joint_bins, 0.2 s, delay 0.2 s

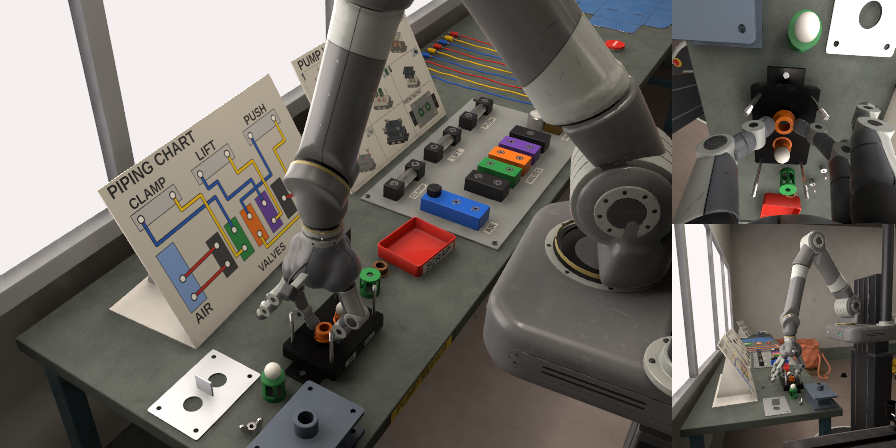R joints -14 32 -3 134 3 17 5, 429 68 846, 0 0 -100, 100 -8 0, 23, tips 0 -25 175, 30 102 174, 0 22 178, -30 95 176. Torso joints 802. Camera 7 796 1671, 39 -70 -60, -88 -48 0

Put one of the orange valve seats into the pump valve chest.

128 129 128 128 128 127 128 15 128 128 128 128 128 128 128 128 128 128 128 128 128
